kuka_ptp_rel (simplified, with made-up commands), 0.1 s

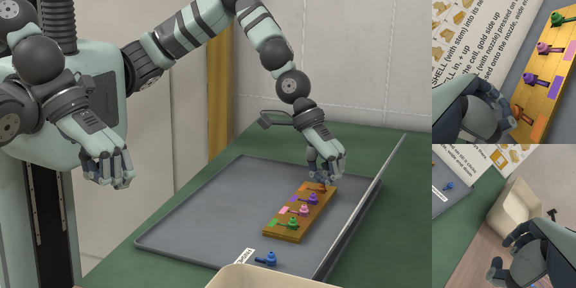R joints 162 60 50 116 74 -11 -38, 455 -308 175, 1 1 -100, 100 0 1, 10, tips 14 23 90, 14 56 92, 6 36 62, -8 34 55. L joints 132 26 38 98 31 -2 -33, 587 150 33, 1 0 -100, -96 27 -1, 0, tips 14 -33 90, 16 -43 91, 5 -36 62, -8 -34 56. Torso joints 519. Base. Camera 1019 -879 549, -52 78 -36, 84 55 -1

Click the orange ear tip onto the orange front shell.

R: PTP_REL {A1 -0.17, A2 -0.14, A3 -0.02, A4 -0.17, A5 -0.12, A6 0.01, A7 -0.03}
R: GRIP(10.5)
L: PTP_REL {A1 -0.70, A2 0.07, A3 -0.27, A4 -0.02, A5 -0.49, A6 0.59, A7 -0.21}
L: GRIP(0.2)
L: SET_thumb({thumb_x 0.9, thumb_y 0.3, thumb_z -2.0})
L: SET_index({index_x 1.6, index_y 3.4, index_z -2.5})
L: SET_ring({ring_x 0.0, ring_y 0.0, ring_z -1.4})
